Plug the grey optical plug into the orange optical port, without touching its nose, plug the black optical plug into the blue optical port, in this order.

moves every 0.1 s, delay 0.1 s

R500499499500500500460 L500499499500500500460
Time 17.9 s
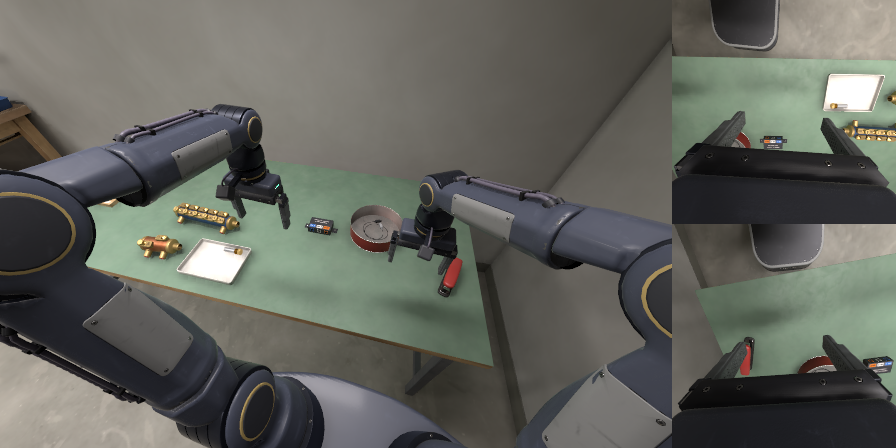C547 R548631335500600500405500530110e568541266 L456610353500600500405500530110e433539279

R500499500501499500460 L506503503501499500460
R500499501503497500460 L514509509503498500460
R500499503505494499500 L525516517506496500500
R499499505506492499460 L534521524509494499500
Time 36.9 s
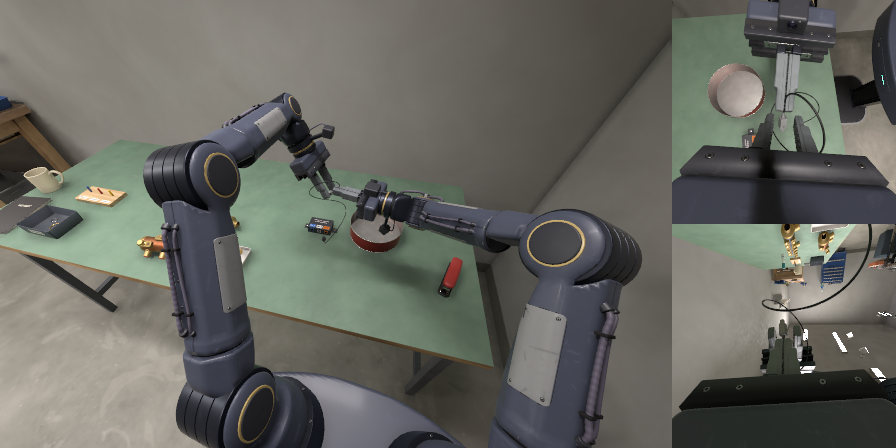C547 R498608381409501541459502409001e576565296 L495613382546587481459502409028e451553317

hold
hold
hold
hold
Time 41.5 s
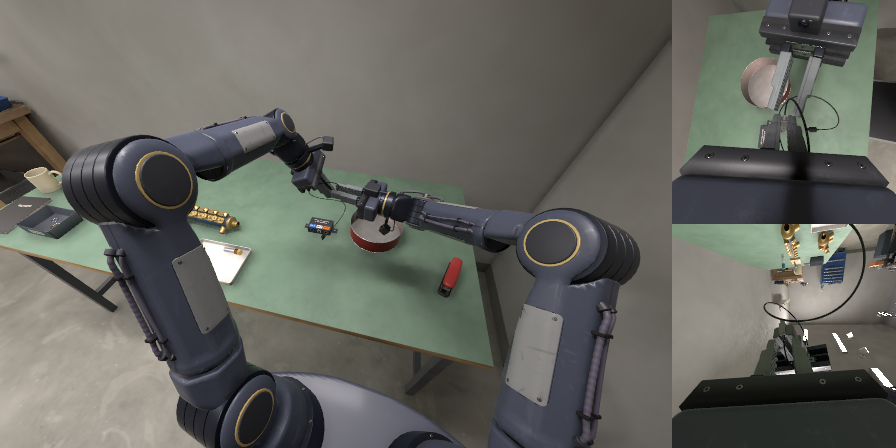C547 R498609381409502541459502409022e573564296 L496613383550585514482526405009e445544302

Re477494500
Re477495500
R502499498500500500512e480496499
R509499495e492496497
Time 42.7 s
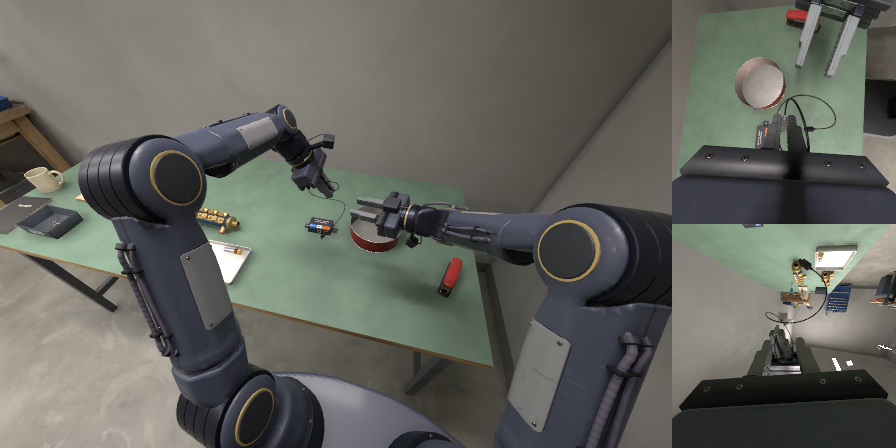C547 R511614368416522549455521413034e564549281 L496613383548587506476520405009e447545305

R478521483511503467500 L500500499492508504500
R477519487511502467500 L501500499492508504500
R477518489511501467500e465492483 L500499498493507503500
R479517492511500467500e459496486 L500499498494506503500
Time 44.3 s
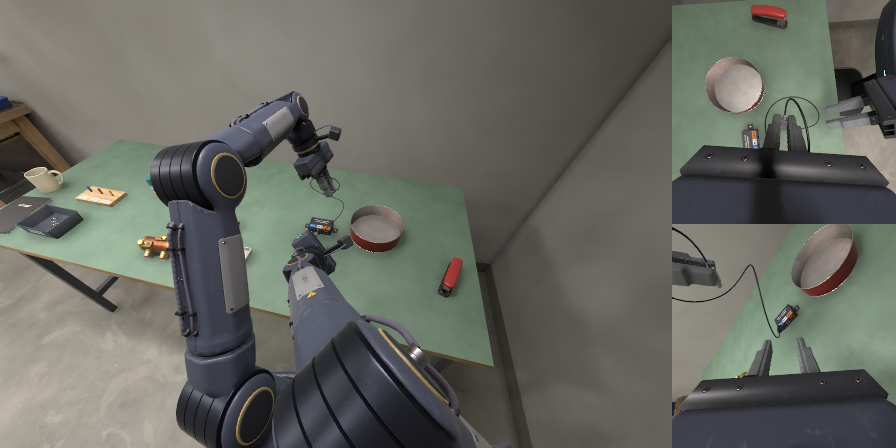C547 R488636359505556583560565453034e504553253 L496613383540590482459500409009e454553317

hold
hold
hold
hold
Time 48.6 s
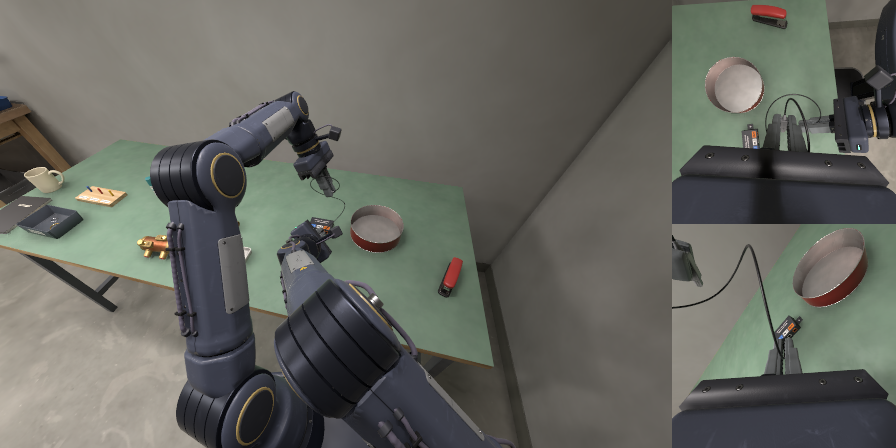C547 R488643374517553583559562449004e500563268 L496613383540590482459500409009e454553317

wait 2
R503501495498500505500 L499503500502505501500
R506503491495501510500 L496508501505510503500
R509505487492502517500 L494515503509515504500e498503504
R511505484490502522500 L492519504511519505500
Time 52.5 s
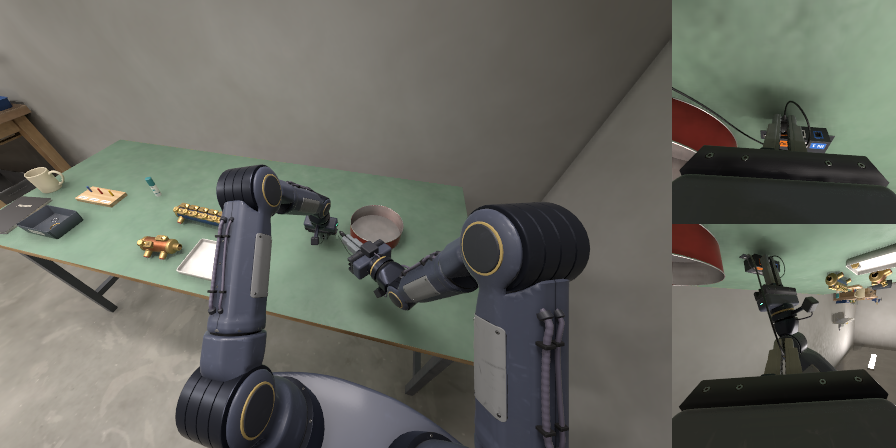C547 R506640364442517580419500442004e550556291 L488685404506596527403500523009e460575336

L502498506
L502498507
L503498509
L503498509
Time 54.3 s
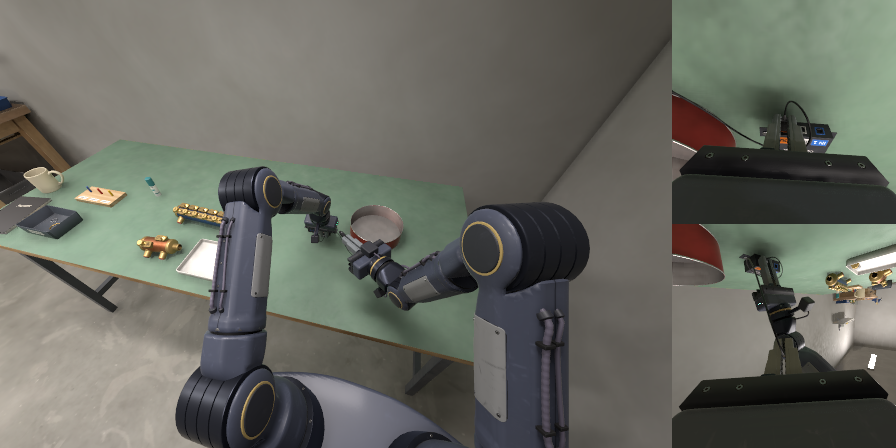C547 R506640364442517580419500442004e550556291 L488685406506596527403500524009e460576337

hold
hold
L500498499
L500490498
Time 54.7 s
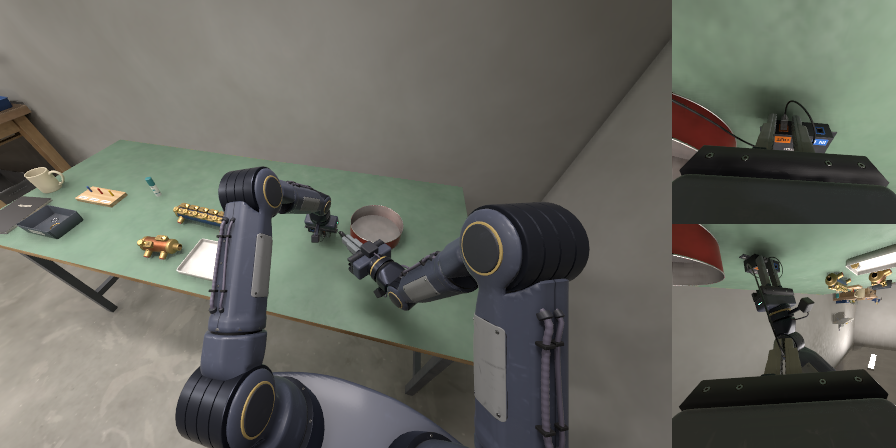C547 R506640364442517580419500442004e550556291 L488685407506596527403500524022e460576337

L500479497500499500508
L501465495500498500500
L501455493499497500500
L501448491498493500500
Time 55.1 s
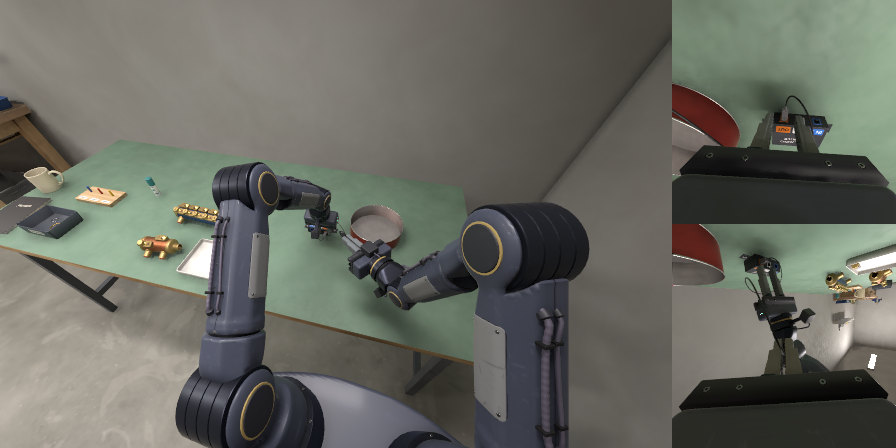C547 R506640364442517580419500442004e550556291 L488677405506596527403500522030e459571334

L502447489498489500500
L504447487498487500500
L506449483497486500500e501479479
L509458475495481499500
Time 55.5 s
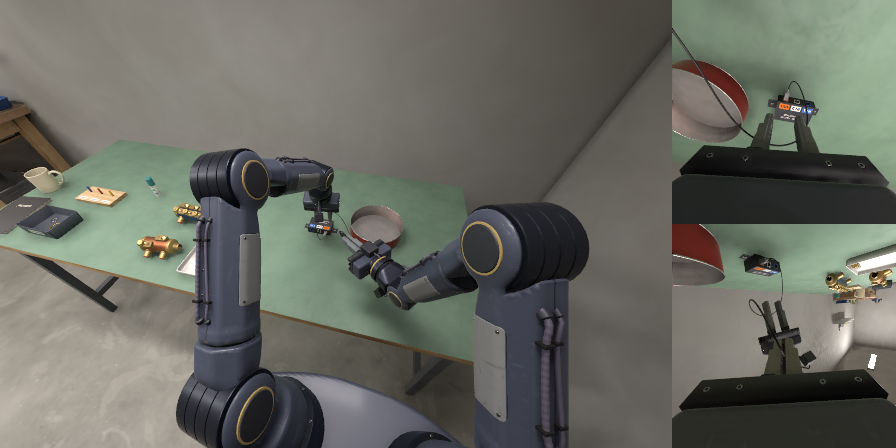C547 R506640364442517580419500442004e550556291 L489655401503597525400501509030e459559324

L513465466495475499500
L515471460494473499500
L516473457494472499500
L516477459494472499500
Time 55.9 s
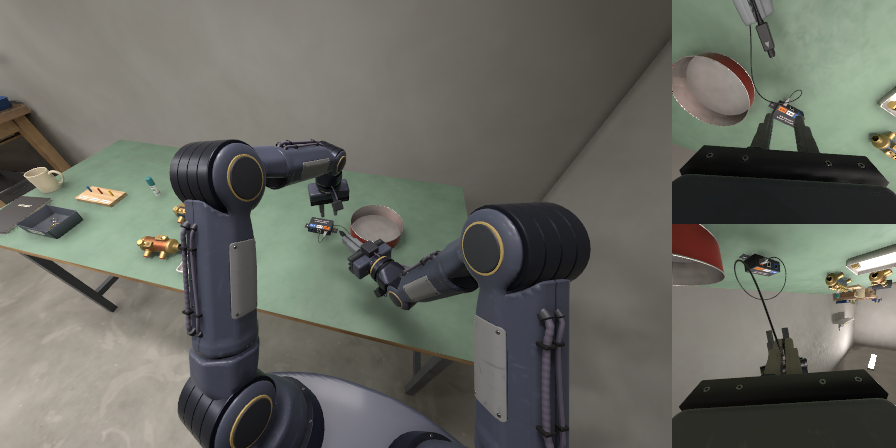C547 R506639365442517580419500442004e550556291 L494639389498598518403502476030e461550314

L516481461494473499500
L514495468496482500500
L512509476498493500500
L508515484
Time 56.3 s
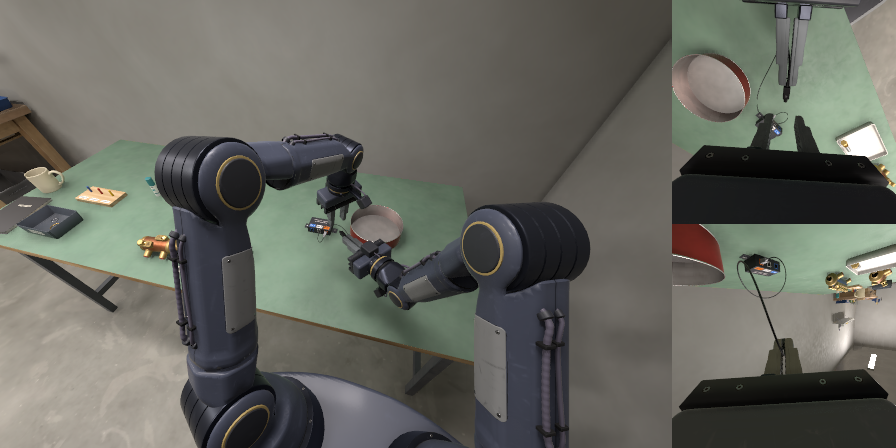C547 R506639365442517580419500442004e550556291 L500632375494599510417501445030e464545306

L506513490
L503507495500500500500
hold
L500499499
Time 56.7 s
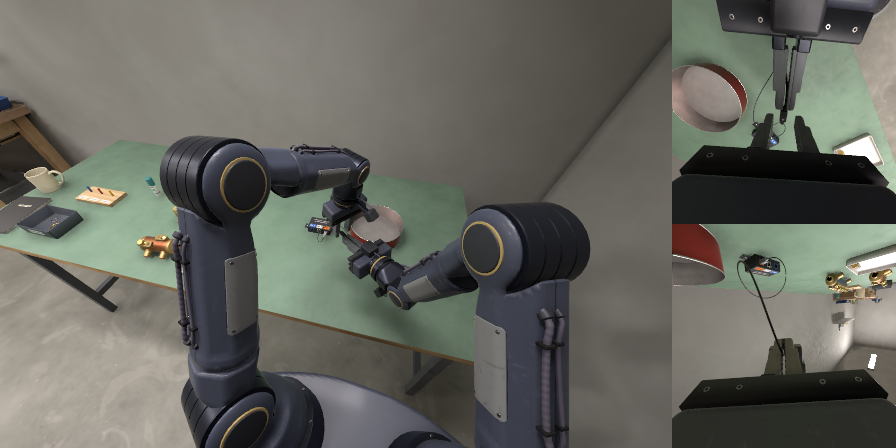C547 R506639365442517580419500442004e550556291 L503637369494599509418500442030e466545306

hold
L501500498499500499488
L503504497491502494500
L504507495485504490500
L503506496487503491500
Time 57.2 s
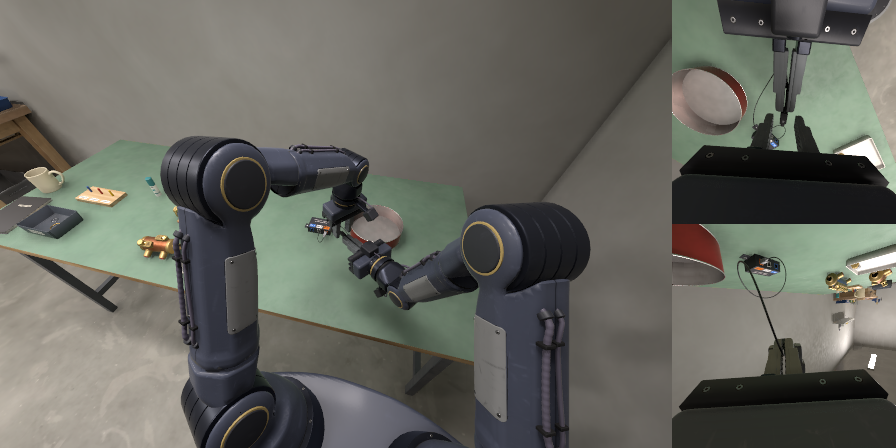C547 R506639365442517580419500442004e550556291 L504638368495600507418500442030e465546308

L502503497492501495482
hold
L501499498
hold
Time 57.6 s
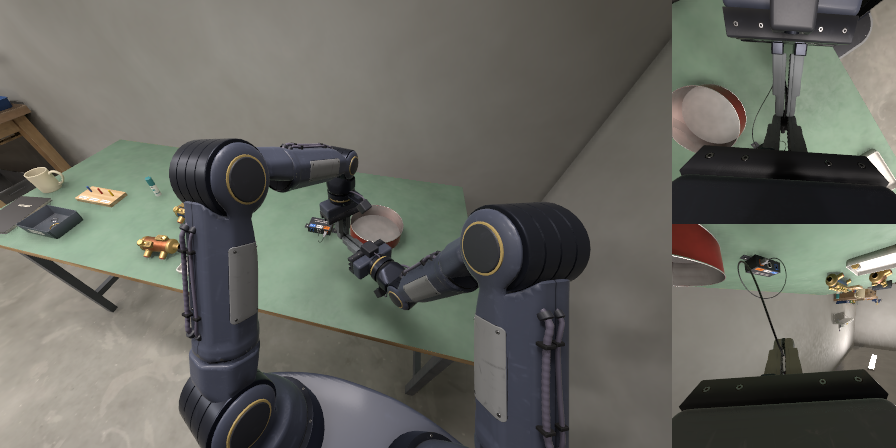C547 R506640365443518580419500442004e550556291 L505640367506599490416499445009e463549312

hold
hold
R500499499500500500520
hold
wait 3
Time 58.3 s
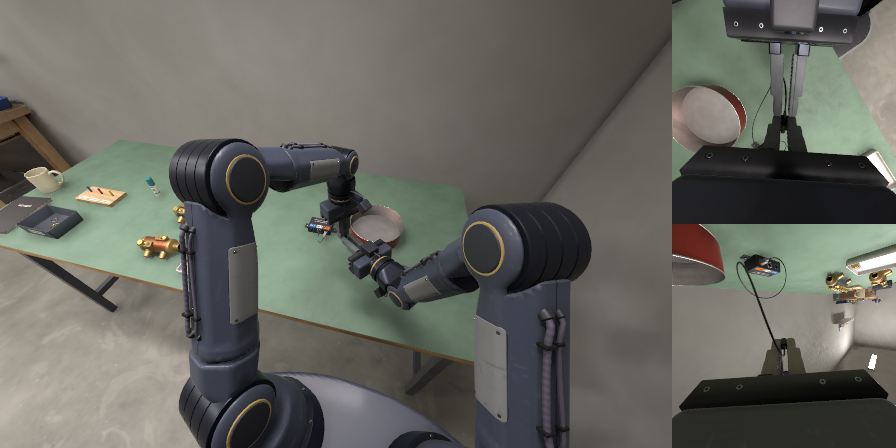C547 R506639364443518580419500442009e550556291 L505640367505599490416499445009e463549312

hold
R502499496 L498500501
R505498491 L495501505
R510496485 L489504510500501500500
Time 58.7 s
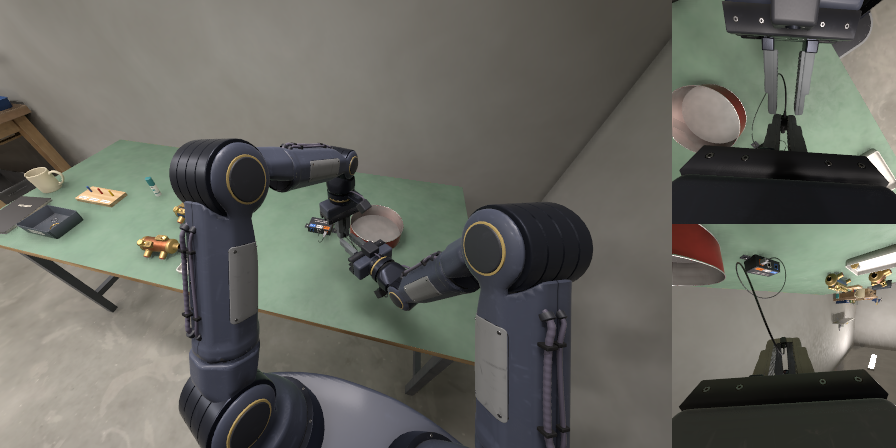C547 R506639364443517580419500442024e550556291 L504640368505599490416499445009e463549313

R515495479 L482510515501504500500
R517494476 L474517518502510500500
R518494475 L468523519503517500500
R517493475 L463526520503521500500
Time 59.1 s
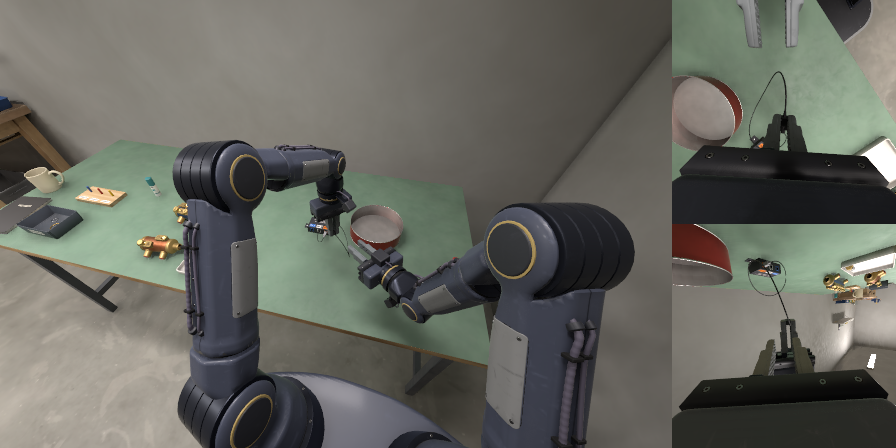C547 R513637355443518580419500442024e554553287 L495646375505599491411500454009e461552316

R516493476 L461528519504522501500
R513491480 L461529518504521501500
R511487484 L462529518504521501500
R508484488e506488480 L463529519504522500500
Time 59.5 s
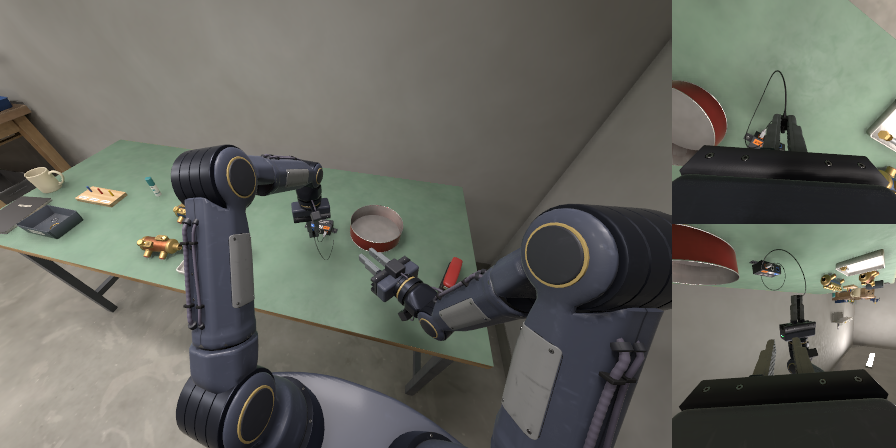C547 R519634346443518580419500442024e560549281 L479658383502600495401501484009e455557323

R507483489e506487478 L462529520504522500500
R506483490 L467528519503520501500
R507483491 L474527520503518501500
R505487493 L486526520503513500500
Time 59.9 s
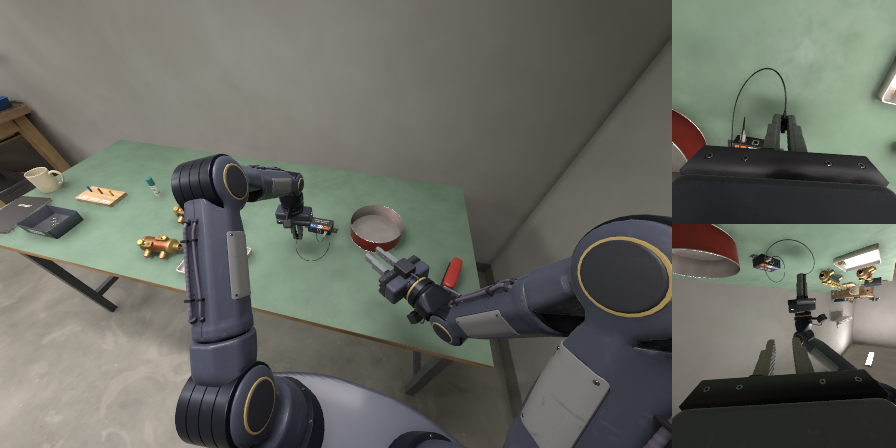C547 R522627342443518580419500442024e564543272 L464671392500600499401500515009e448566329

R503492495 L498524521502506500500
R501496497 L509521519
R501498498 L516517517
L519512514
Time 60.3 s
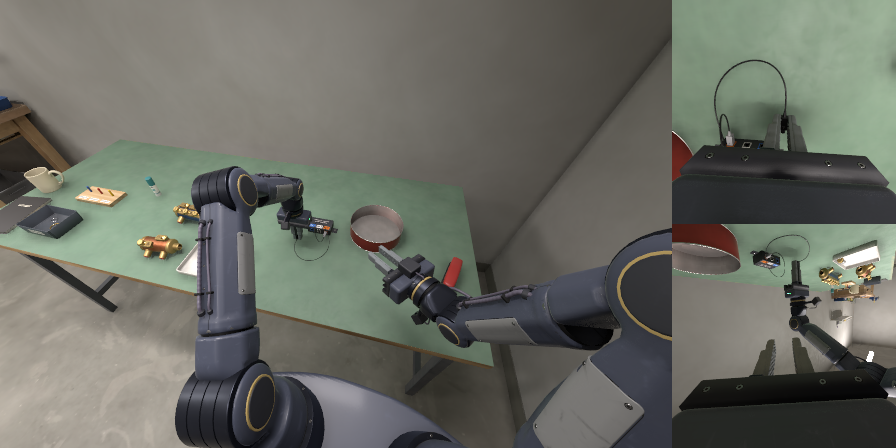C547 R523624341443518580419500442024e566541267 L464680400500600500403500523009e448576337

L520507510
L518504506
L515503504
L510501503
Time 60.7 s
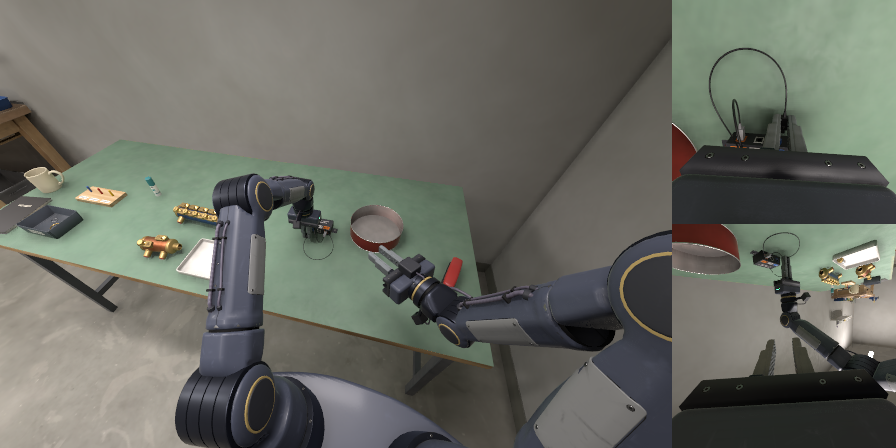C547 R523624340443518580419500442024e566541266 L472684405500600501403500523009e454583340

hold
hold
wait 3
L500499500
hold
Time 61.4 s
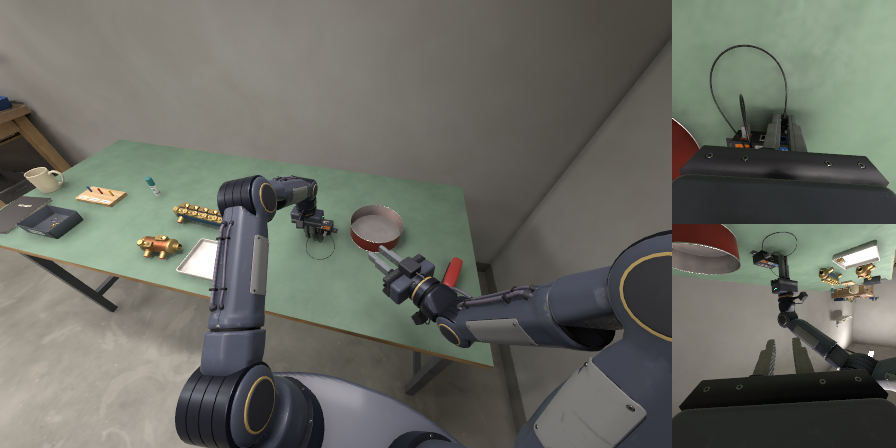C547 R523624341443518580419500442024e566541266 L474685406500600501403500523009e455584341

hold
hold
L500499502
L501499506
L502500507
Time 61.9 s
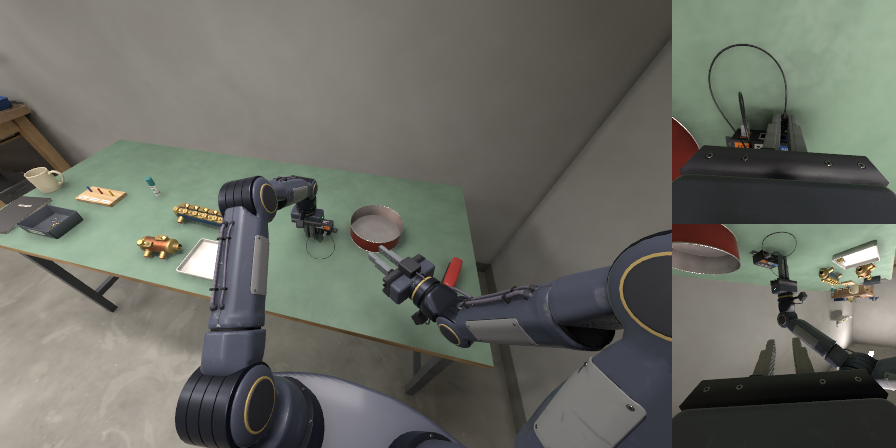C547 R523624341443518580419500442024e566541266 L474685407500600501403500523009e456584341

L502500506
L502499505
L502498506
L502498508
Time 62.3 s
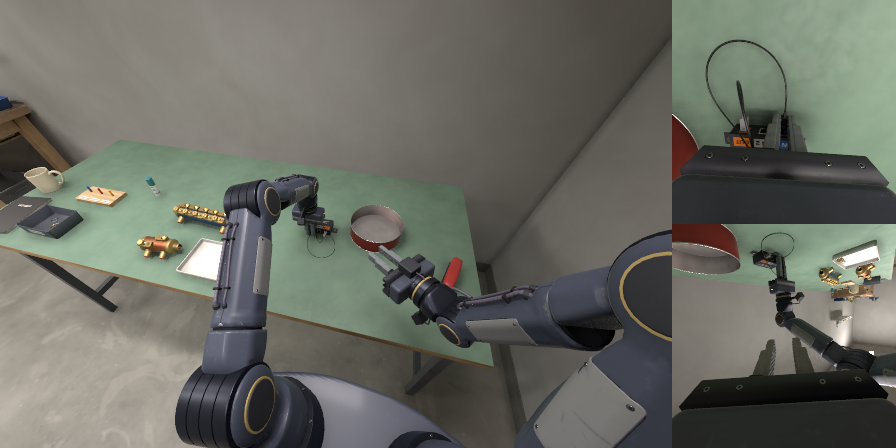C547 R523624341443518580419500442024e566541266 L474685409500600500403500523009e457588343

L502498509
L502498508
hold
hold
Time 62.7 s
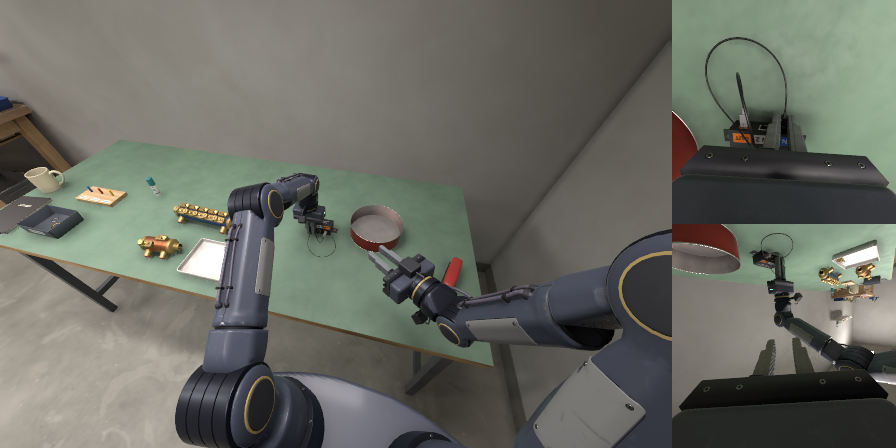C547 R523624341443518580419500442024e566541267 L475685411500600499403500523009e458590344

hold
L501498502
L500498500
L500498498
L499498496
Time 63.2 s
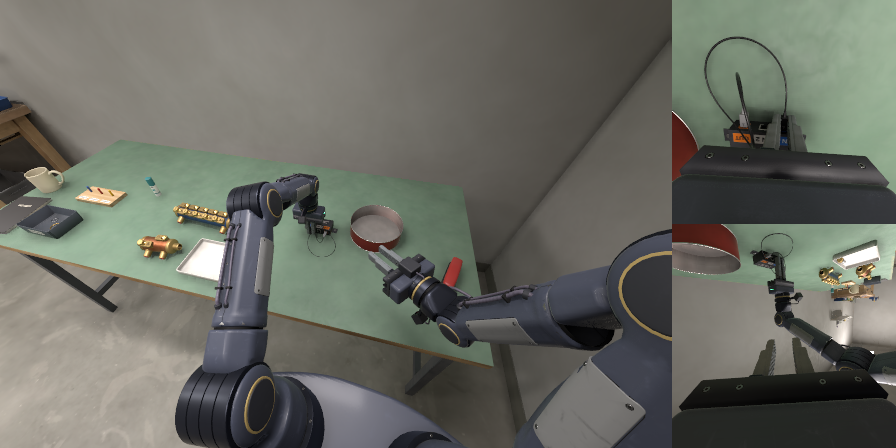C547 R523624341443518580419500442024e566541266 L475685411500600500403500523009e457589343

hold
R500499498
hold
L500498496
L500498496499500500510
L500498497499500500509
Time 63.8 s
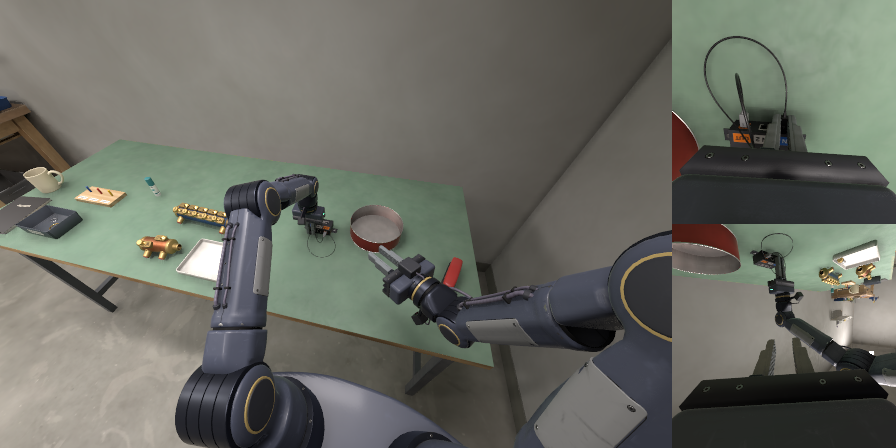C547 R523624340443518580419500442024e566541266 L475685410500600502403500523009e457588342

L500498498499500500513
hold
hold
hold
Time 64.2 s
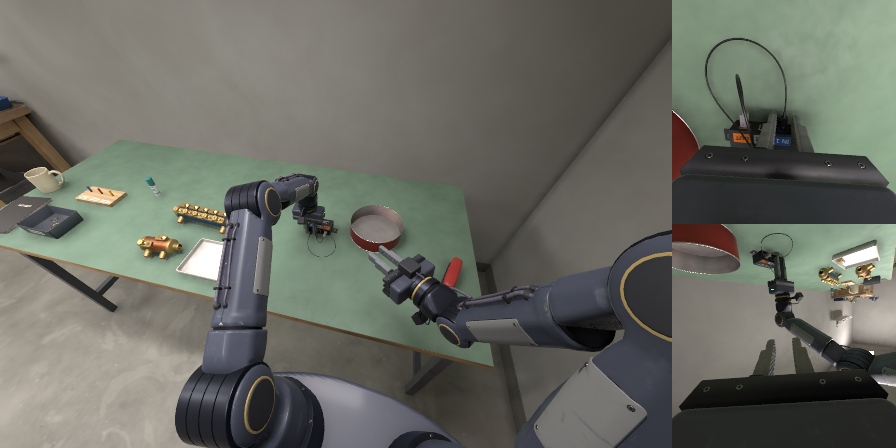C547 R523624340443517580419500442024e566541266 L475685410501600501403500523022e457588343

L500497499
L500485499
L500473499
L501467499
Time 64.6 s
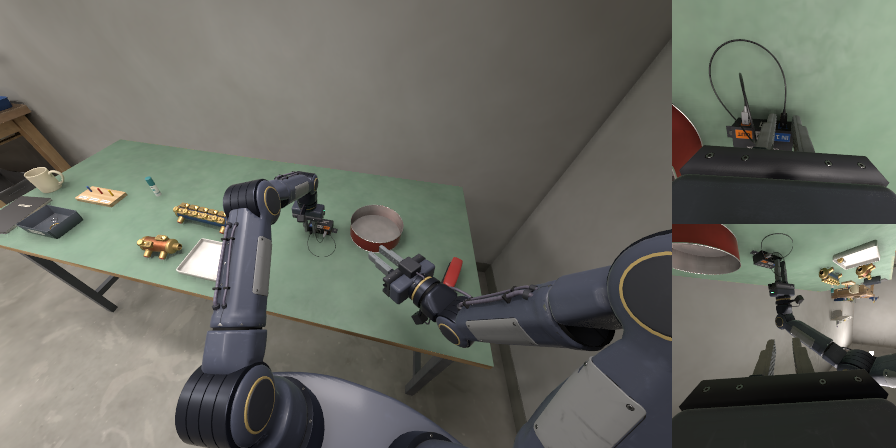C547 R523624341443518580419500442024e566541266 L475681410501600501403500523022e457587342

L500465498
L499460494
L498455490
L497452488
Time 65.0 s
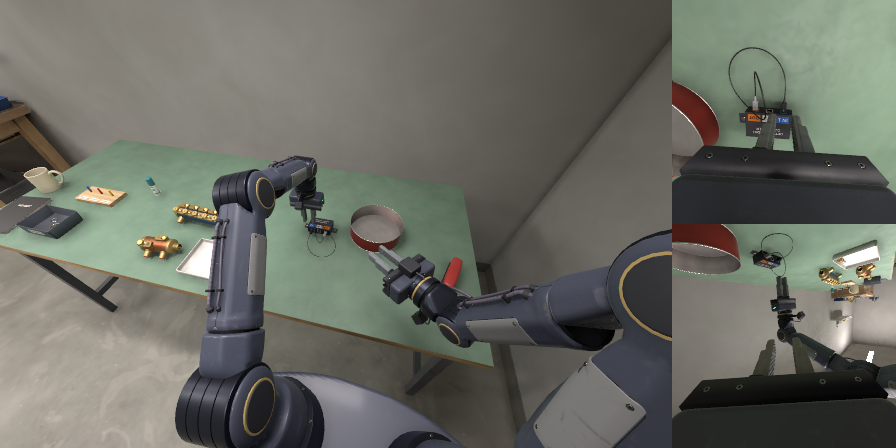C547 R523624341443518580419500442024e566541266 L474665409501600501403500523022e456579338

L498455488
L499472492
hold
hold
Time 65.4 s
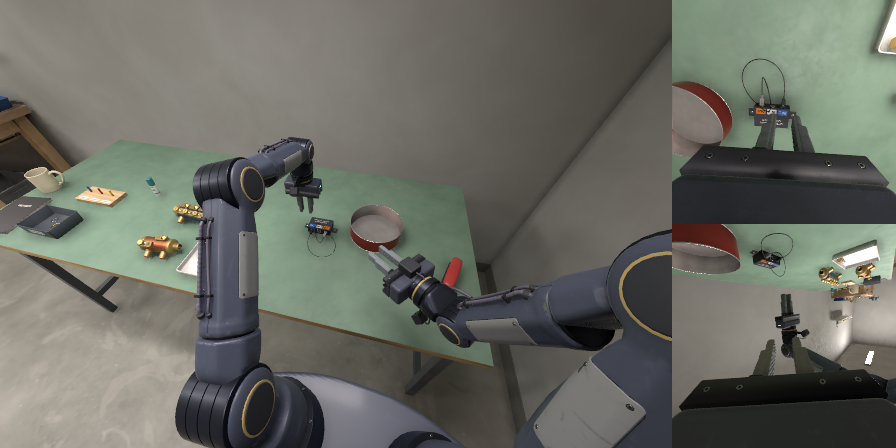C547 R523624341443517580419500442024e566541267 L473651406501600501403500523022e454569333

hold
L500499498
hold
hold
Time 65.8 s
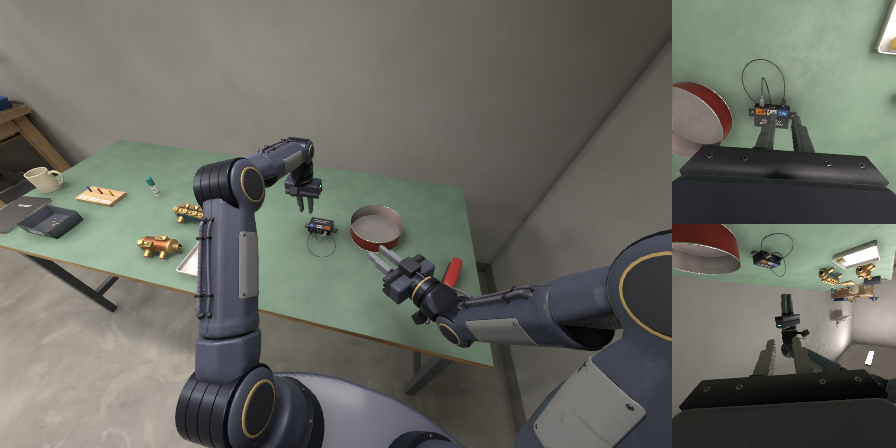C547 R523624341443518580419500442024e566541266 L473651405501600501403500523022e454569332

hold
hold
hold
hold
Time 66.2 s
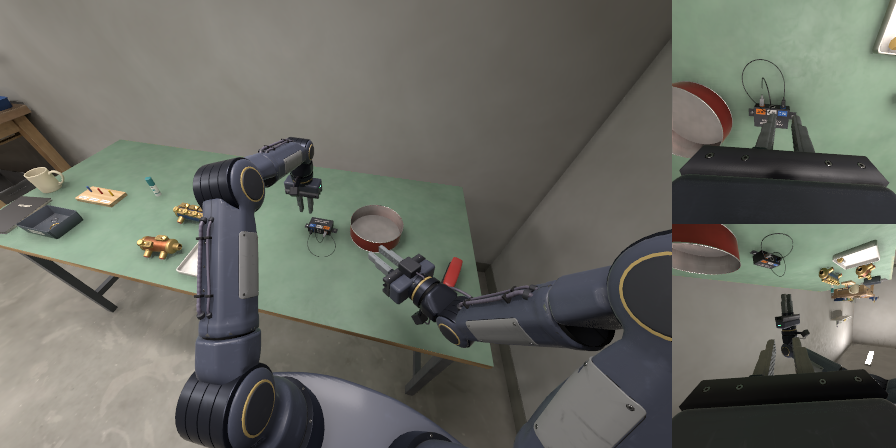C547 R523624341443518580419500442024e566541266 L473651405501600501403500523022e454569332

hold
hold
hold
hold
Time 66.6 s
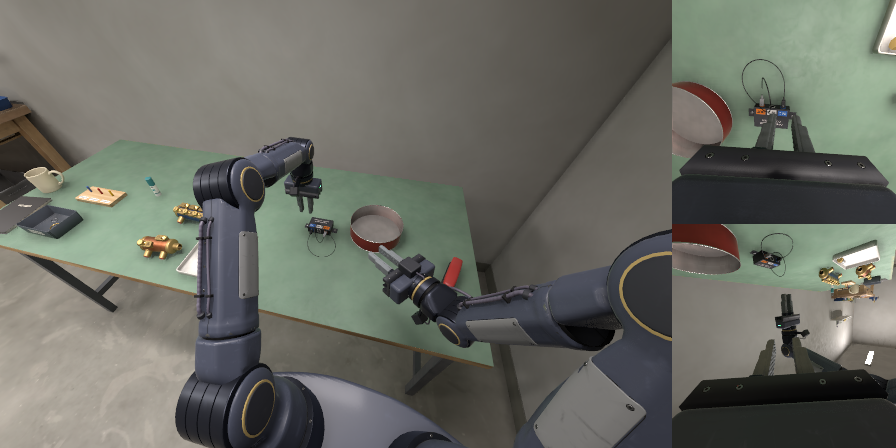C547 R523624341443518580419500442024e566541266 L473651405501600501403500523022e454569332

done
